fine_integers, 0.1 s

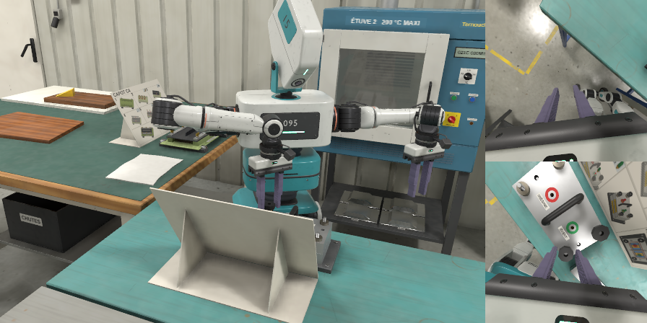R 317 -98 1010, 0 1 -100, 33 -94 -1, 46. L 310 399 1028, 0 0 -100, 28 -96 0, 36. Base. Camera 1473 -348 1622, -92 13 -37, 14 99 1
31747,-9757,101038,-30907,-5224,-44,4636,30954,39911,102804,-31069,-4460,-80,3638,0,0,0

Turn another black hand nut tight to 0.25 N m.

31747,-9761,101046,-30910,-5216,-38,2236,30955,39924,102793,-31070,-4461,-77,3638,-1,-1,-3
